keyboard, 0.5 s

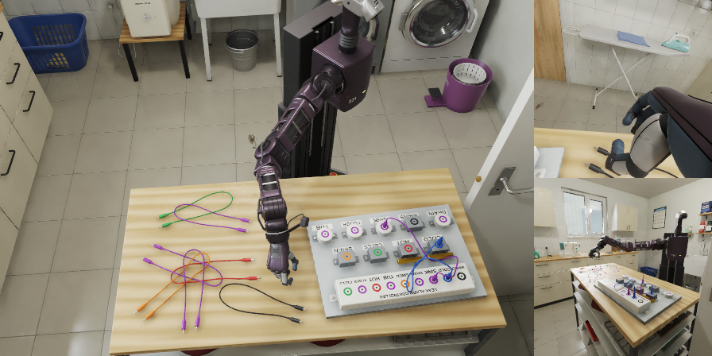R 41 1234 607, 42 90 -14, -33 0 -95, 12, tips 14 22 90, 14 57 91, 6 37 63, -8 34 55, -17 33 50. Base. Camera 1427, -2 79 61, 100 3 0

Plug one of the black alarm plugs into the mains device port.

> a14 f45 s3
